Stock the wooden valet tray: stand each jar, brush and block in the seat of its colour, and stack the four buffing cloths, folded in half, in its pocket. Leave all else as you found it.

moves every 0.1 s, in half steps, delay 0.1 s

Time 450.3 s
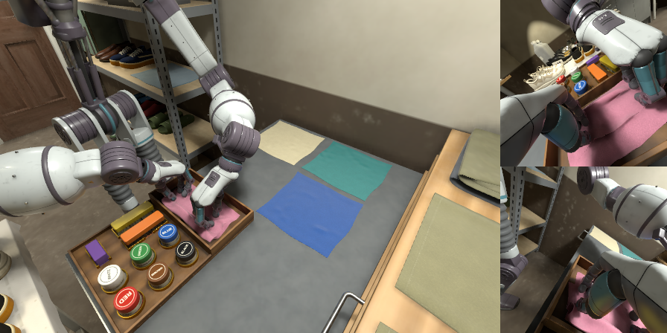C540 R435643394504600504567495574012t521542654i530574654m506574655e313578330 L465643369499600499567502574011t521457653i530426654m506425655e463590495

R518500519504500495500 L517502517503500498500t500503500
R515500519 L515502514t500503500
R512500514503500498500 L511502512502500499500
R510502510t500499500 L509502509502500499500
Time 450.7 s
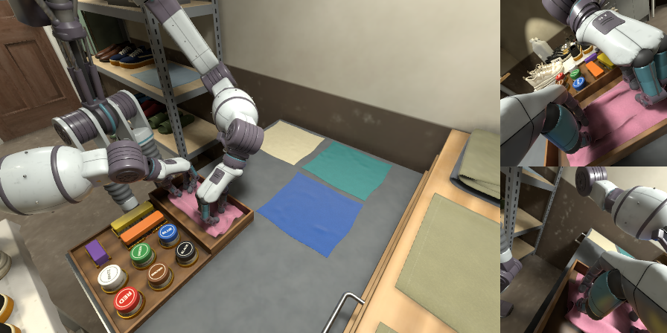C540 R439643397506600507567491574012t521542653i530574654m506574655e316581332 L468643373500600501567499574014t521459653i530426654m506425655e465589498

R506502505 Li500499500
L502502503t501500500
Lt501499500
hold
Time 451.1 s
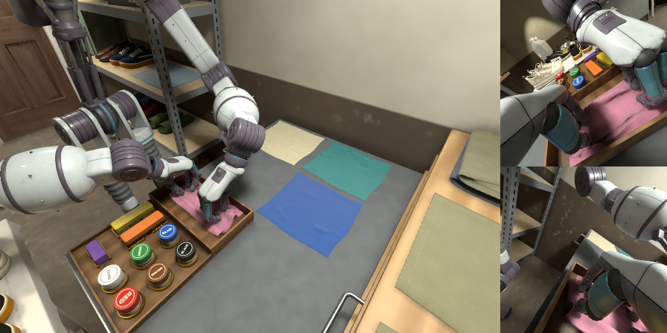C540 R440643399507600507567490573013t521541653i530574654m506574655e317582333 L469643374501600501567499574015t521460653i530425654m506425655e466589498

hold
R502500499t500497501i500504500m500504500 Lt500503500i501496501m500496500
R502496499t501492501i500507500m500507500 L500498500t500508500i501491501m501492500
R499492498t501489500i500509500m500509500 L500494497t500511500i501488501m501489500
R499490498t500489500 L499490496t500507500i500489500m500494500
R499488498498498501500t500496499 L499488496t500502500i500496499
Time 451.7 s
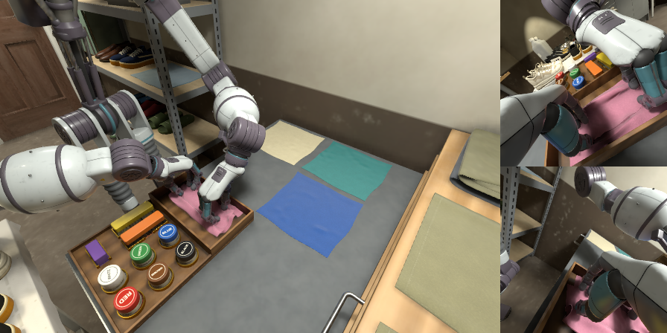C540 R441642399507599507567490573026t522534654i530581654m506581655e317582333 L469643374501600501567498574028t521466653i530418655m506418655e466589498

R499488498t500501500 L499488498i499502499
R497488500498500501500 L499488498498500501500m500501500
R496490498498500501500 L499488496
R495490496498500501500 L498490494
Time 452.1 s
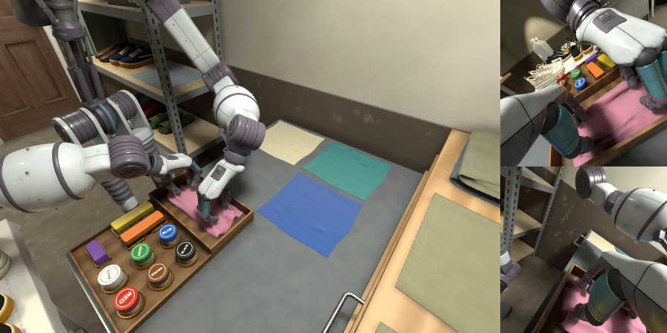C540 R440640398506600507567491574032t522531653i530584654m506584655e317581332 L469640373501600501567499574032t521468653i530415654m506416655e466588498

R495490493497500502500 L497490492498500501500
R495492493 L497490492498500504500
R497492495498500504500t499500500 L497490492
R497492495 L500492493498500501500
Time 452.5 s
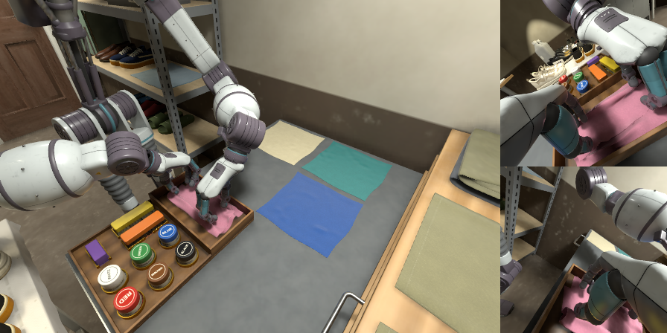C540 R439638397505600505567493574032t522532653i530584654m506584655e317581331 L469638372500600500567500574032t521468653i530416654m506416655e466588497

R495492493497500502500 L499496491497500502500
R493496493497500502500 L498496490
R493496493497500502500 L495496489497500502500
R493496490 L495496489497500502500
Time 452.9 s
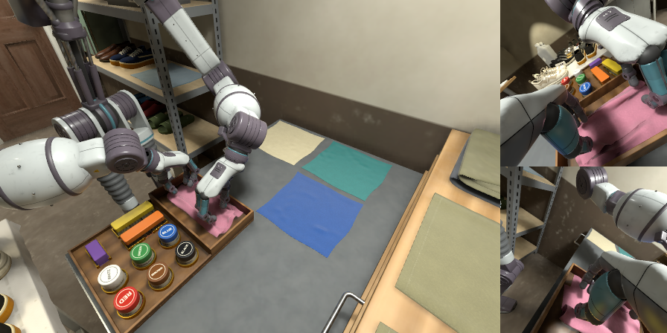C540 R438636396503600503567495574032t521532653i530584654m506584655e317580330 L468637370498600498567503574032t521468653i530416654m506416655e466588496

R493496490497500502500 L496498491497500502500
R493498490498500504500 L498498490498500504500
R494500492498500504500 L496498488495500503500
R493500490497500502500 L496498488
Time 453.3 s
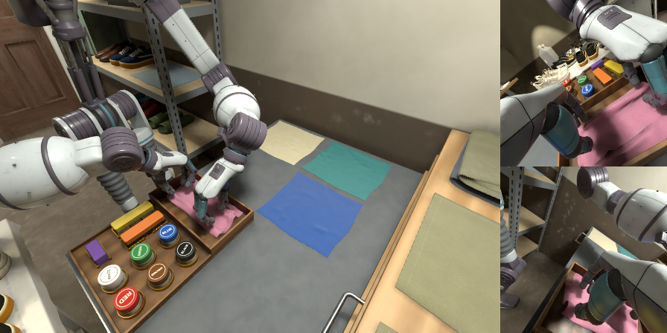C540 R437636394502600501567498574032t521532653i530584654m506584655e317579328 L467636368496600496567505574032t521468653i530416654m506416655e466589495

R491500491497500502500 L496500491497500502500
R491498491497500502500 L498498490498500504500
R494498492497500502500 L498498490498500504500
R497502492497500502500 L498502490497500502500
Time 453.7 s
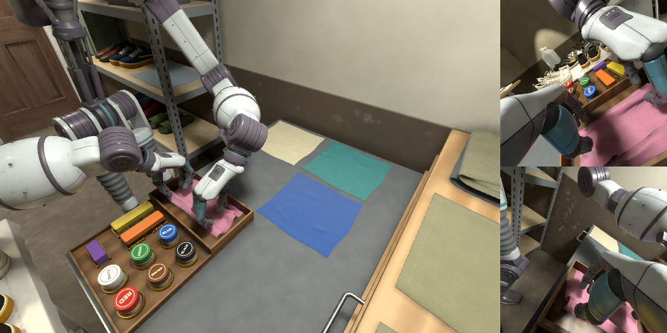C540 R435636392500600499567500574032t521532653i530584654m506584655e316578327 L467636366494600494567509574032t521468653i530416654m506416655e465589494

R497508495 L498506494497500502500
R496512498500500503500 L498512497
R497512500 L499510496498500501500
R499512498498500501500 L498512494498500501500
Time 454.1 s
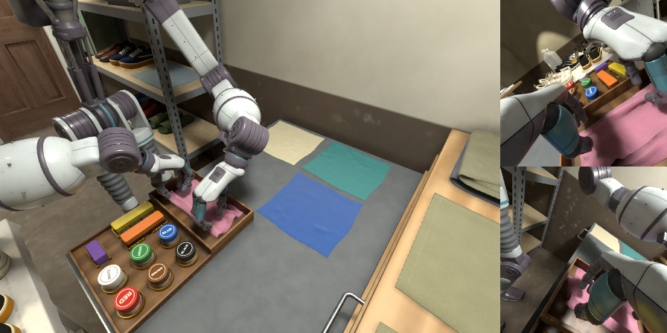C540 R434637391499600498567502574032t521532653i530584654m506584655e316577327 L466637364492599492567511574032t521468653i530416654m506416655e465590493

R498512497 L499512496497500502500
R499512498498500501500 L499512498
R500512500 L500512500
R501512502 L500512500
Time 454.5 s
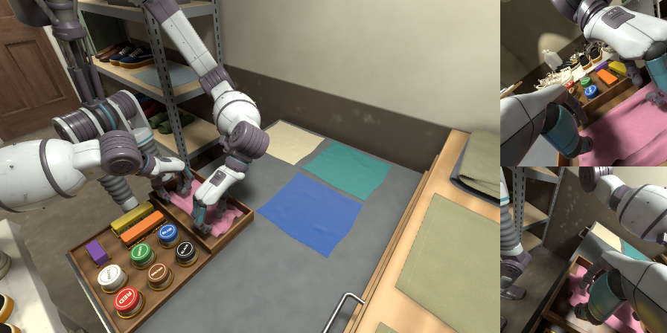C540 R434639390498600497567504574032t521532653i530584654m506584655e316578327 L466639363491599491567513573032t521468653i530416654m506416655e464590492

R500512500 L500514500
R500510500498500501500 L500512500
R500510500 L502510499
hold
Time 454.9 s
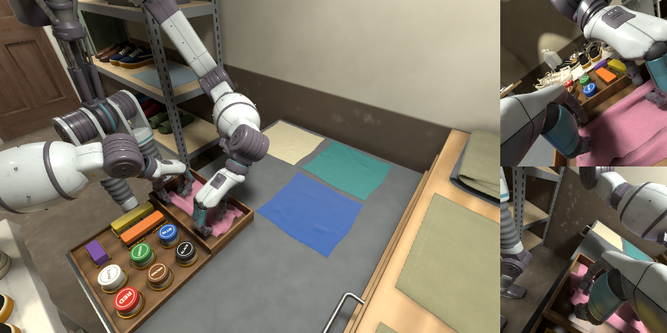C540 R434642391497600497567504574032t521532653i530584654m506584655e316578328 L466641363491599490567513573032t521468653i530416654m506416655e463591492

R499504498 L500502500
hold
hold
hold
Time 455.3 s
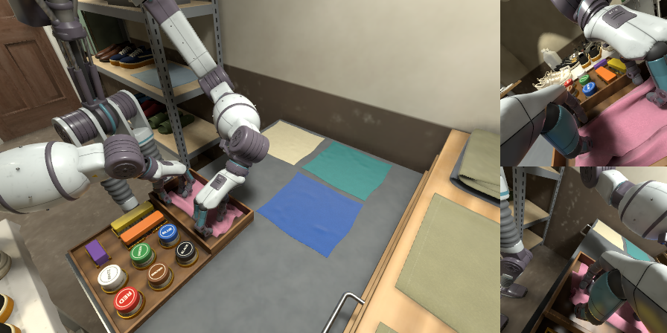C540 R434642390497600496567505574032t521532653i530584654m506584655e316579328 L466642363491599490567513573032t521468653i530416654m506416655e463591492

R500500500502500499500t500503500i500498500m500497500 Lt500498500i500501500m500503500
R500502500503500498500t500506500i500495500m500494500 L501502502503500498500t500495500i500504500m500505500
R499504498505500497500 L501504502507498493500m500505500
R499504498505500497500t500505500i500495500m500494500 L500504500509498491500t500496500i500504500m500505500
R500504500505500497500t500505500i500495500m500494500 L499504498509500491500t500496500i500504500m500505500
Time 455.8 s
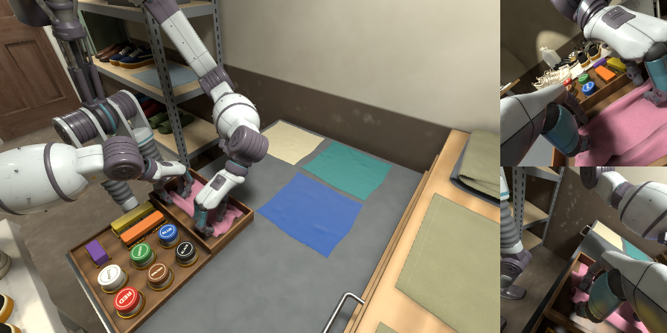C540 R434643390498600498567503574023t521536653i530580655m506579655e316578328 L466642363493599493567510574024t521464653i530419654m506421655e463590492

R500504500t500505500i500495500m500494500 L500504497t500496500i500504500m500505500
R500506500t500505500i500495500m500494500 L499504498503500498500t500496500i500504500m500505500
Rt500505500i500495500m500494500 L500504500t500495500i500504500m500505500
Rt500505500i500495500m500494500 Li500504500m500505500
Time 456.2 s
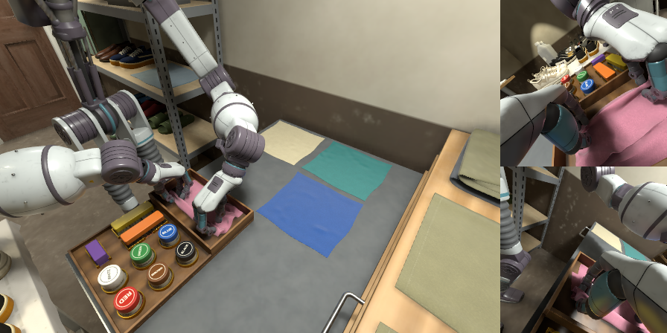C540 R434643390500600500567500574011t521542654i530574655m506572655e315577328 L466643363497600497567504574015t521460653i530424654m506426655e464590490

Rt500506500i500495500m500494500 L500506500t500495500i500504500m500506500
Rt500506500i500495500m500494500 L500504500t500495500i500505500m500506500
Rt500507500i500494500m500494500 Lt500494500i500505500m500506500
R499504498t500503499i500493499m500495499 Lt500493499i500505500m500506499
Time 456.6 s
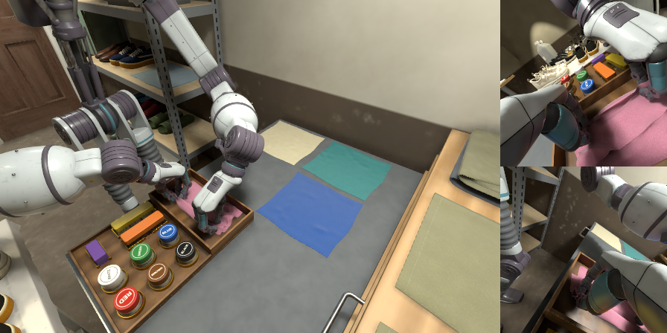C540 R434643391500600500567500574001t522546654i530570655m506565655e315577328 L466643363498600497567504574006t521456654i530428655m506433655e464590490

Rt500511497i500493498 Lt501493499i500505500m500506499
R500504497t501518494i500489496m501493497 Lt501496499i500506500
Rt502525491i499486494m501491496 Lt500498499i500506499m500502499
Rt502525491i499485494 Lt500496499m500503499
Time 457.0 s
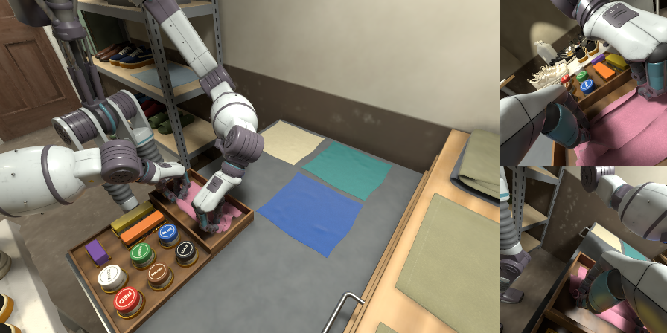C540 R434643391500600500567500574000t522547655i530567655m505563655e315577328 L466643363498600497567504574000t521454654i530433655m506437656e464590490

R500502500 L503504500t501488497i500506498m500505498
Lt502481494i500510496m501507497
Lt502477492i499513494m501508496
Li499514494
